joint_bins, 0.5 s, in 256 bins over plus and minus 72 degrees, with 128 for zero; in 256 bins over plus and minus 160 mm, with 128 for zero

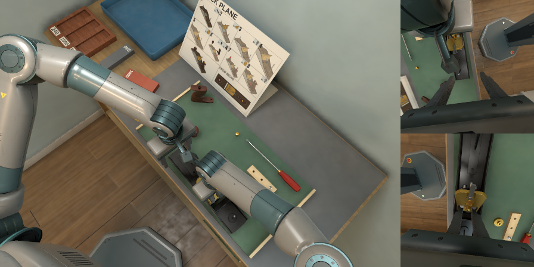R joints 116 30 -119 118 -76 74 7, 506 -157 46, -3 -12 -99, 96 -30 0, 25. L joints 125 16 -111 105 -59 74 -27, 519 9 167, 0 0 -100, -96 27 0, 80. Torso joints 620. Base. Camera 324 -221 1012, 32 23 -92, 57 -82 0

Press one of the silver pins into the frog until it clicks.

129 137 132 133 127 123 124 45 128 128 128 128 128 128 128 159 128 128 128 128
